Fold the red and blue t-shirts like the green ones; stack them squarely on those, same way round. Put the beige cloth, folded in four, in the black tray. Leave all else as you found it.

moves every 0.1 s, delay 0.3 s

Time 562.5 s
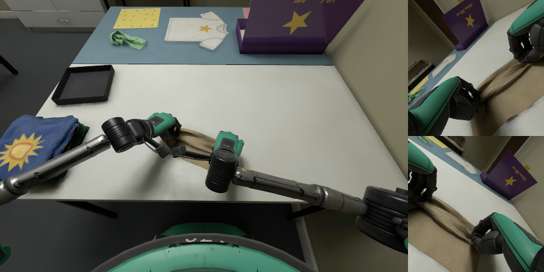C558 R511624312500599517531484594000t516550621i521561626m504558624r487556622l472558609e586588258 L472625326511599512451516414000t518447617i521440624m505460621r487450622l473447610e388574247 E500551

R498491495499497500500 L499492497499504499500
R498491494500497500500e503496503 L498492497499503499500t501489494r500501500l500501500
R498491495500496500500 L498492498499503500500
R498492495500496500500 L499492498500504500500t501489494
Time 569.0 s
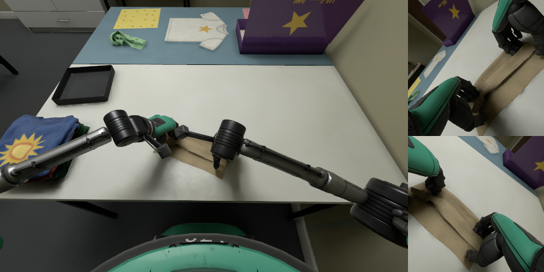C558 R509623306493598480524521595043t515518625i521575626m504576625r487576622l473578609e586586261 L469626322496600502444499417041t515481624i521426625m504425625r487424622l473422609e388570252 E500551

R498499497 Li500496500
R498498496498500501500
R498498495498500501500
R498499494 L500502500
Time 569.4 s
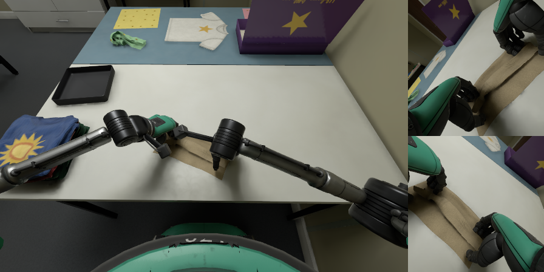C558 R509623304493597477524524594043t515518625i521575626m504576625r487576622l473578609e585587261 L469626322496600502444499417041t515481624i521426625m504425625r487424622l473422609e388570252 E500551

R497499494498500500500
R497499494 Li500497501
R497499496
R498499496499500501500
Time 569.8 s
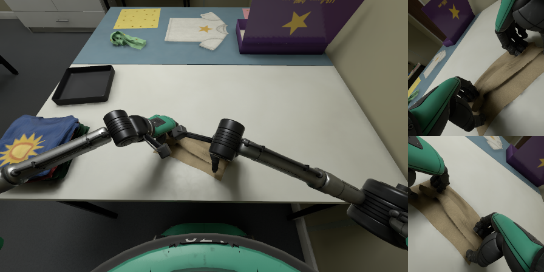C558 R508622302492597475524526594043t515518625i521575626m504576625r487576622l473578609e584587261 L469626322495600502444499417042t515481624i521425625m504425625r487424622l473422609e387570252 E500551

hold
hold
hold
R500500500501499500500
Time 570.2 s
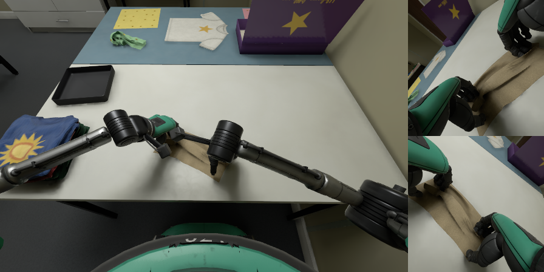C558 R507622300492596474523528593043t515518625i521575626m504576625r487576622l473578609e584588260 L469626322496600502444499417042t515481624i521425626m504425625r487424622l473422609e388570253 E500551

R500500500502499499500
R501501501503499499500
R501501502504499500500
R501502503504499500500
R502502503504499500500
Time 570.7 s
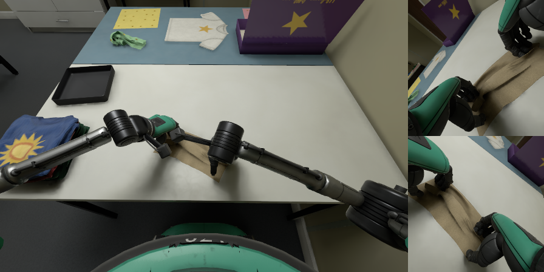C558 R507622300492596475523526594043t515518625i521575626m504576625r487576622l473578609e584588260 L469626322496600502444499417042t515481624i521425626m504425625r487424622l473422609e388570253 E500551

R502503504504499500500
R503504505505498500500
R504505507505499499500
R504504508505500499500
